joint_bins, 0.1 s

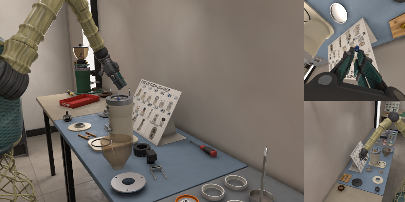R joints 143 -6 16 104 -52 -54 130, 754 -157 246, 16 -55 -82, 97 26 1, 11. Torso joints 605. Base. Camera -394 -1315 594, 75 60 -27, 62 -78 -1

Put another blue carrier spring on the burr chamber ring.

136 131 127 138 126 130 128 16 128 128 128 128
